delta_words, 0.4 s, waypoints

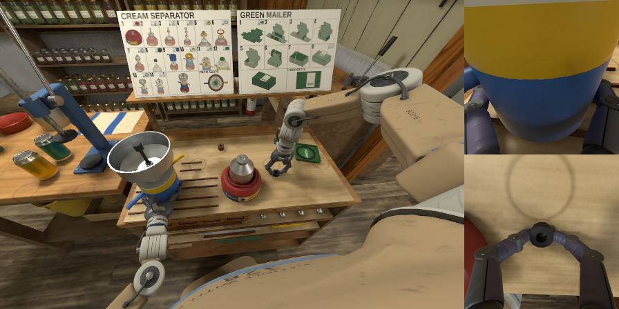R 203 574 423, 0 100 0, 99 0 11, 27, tips 0 -22 146, 0 21 146. L -282 551 328, -25 18 95, 97 0 26, 126, tips 0 73 146, 0 -72 146. Base. Head -24 47. Camera 603, 0 73 68, 100 0 0

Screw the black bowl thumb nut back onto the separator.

R left 11 up 44 near 4 ccw 7 close 15t500515495i500480493 L right 0 tipaway 0 close 13t500451504i500567499 B500500500
